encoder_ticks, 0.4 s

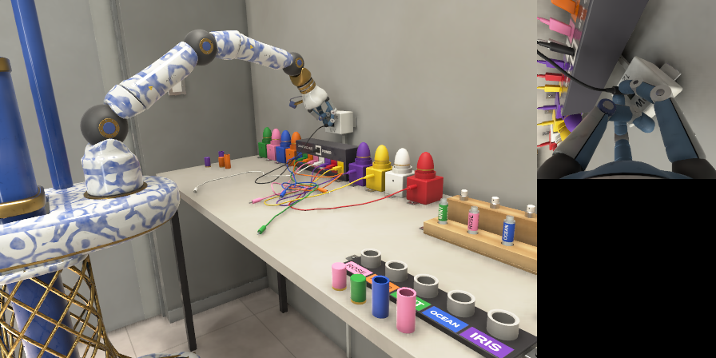R joints -3 51 0 56 -3 39 6, 806 33 184, 57 -1 -82, 82 0 57, 20, tips 0 28 103, 11 -9 141, -9 -8 141. Torso joints 553. Base. Camera -63 -1060 360, 47 85 -26, 86 -50 -7
2010,2627,2047,2682,2009,2488,2111,20,0,28,103,11,-9,141,-9,-8,141,553,0,0,2048

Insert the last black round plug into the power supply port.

2010,2613,2046,2707,2009,2472,2113,19,0,28,103,-11,-3,131,11,-5,131,553,0,0,2048
